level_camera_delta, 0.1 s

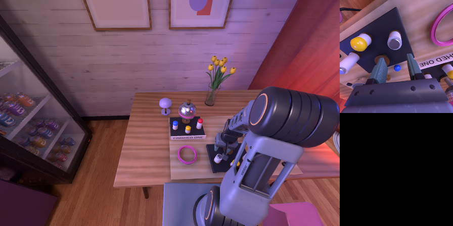R 288 644 336, 0 100 0, -98 0 22, 49. Base. Camera 776, 0 73 68, 100 0 0

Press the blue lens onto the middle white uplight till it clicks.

R493520549500495501508 B500500500
